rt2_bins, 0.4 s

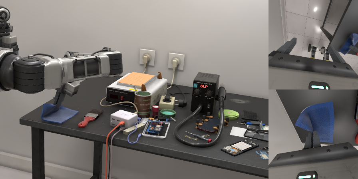R 489 -63 805, 1 34 -94, -3 -94 -34, 4. L 517 212 932, 0 0 -100, 0 -100 0, 110. Camera -1005 -901 1447, 90 31 -32, 34 -94 5

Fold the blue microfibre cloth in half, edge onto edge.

0 126 96 112 164 128 128 248 128 128 128 128 128 128 0
